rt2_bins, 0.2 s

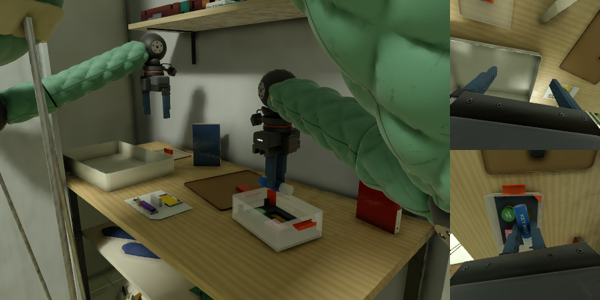R 621 0 836, 0 0 -100, 100 -2 0, 22. L 623 509 945, 0 0 -100, 0 -100 0, 110. Camera 54 -447 1097, 65 71 -25, 73 -68 -1

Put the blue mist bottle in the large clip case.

0 126 113 110 128 128 99 218 128 128 128 128 128 128 0
